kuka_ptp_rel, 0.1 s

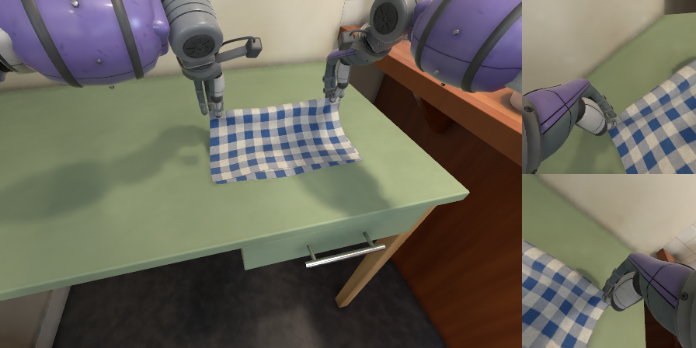R joints 130 25 -89 60 79 -56 19, 741 -108 877, 4 1 -100, 94 33 4, 0, tips 16 42 122, 21 56 125, 5 57 124, -12 53 121. L joints 137 36 -99 94 61 -77 79, 651 149 877, 3 1 -100, -96 -29 -3, 0, tips 17 -42 123, 22 -56 126, 4 -55 124, -13 -51 122. Torso joints 264. Base. Head 6 46. Camera 208 8 1147, 69 7 -72, 10 -100 0

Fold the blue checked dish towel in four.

R: PTP_REL {A1 0.77, A2 0.53, A3 -1.16, A4 1.01, A5 0.68, A6 0.24, A7 0.62}
L: PTP_REL {A1 0.22, A2 0.17, A3 0.09, A4 0.76, A5 0.16, A6 -0.46, A7 0.37}
L: GRIP(0.1)
SET_torso({t1 1.9})
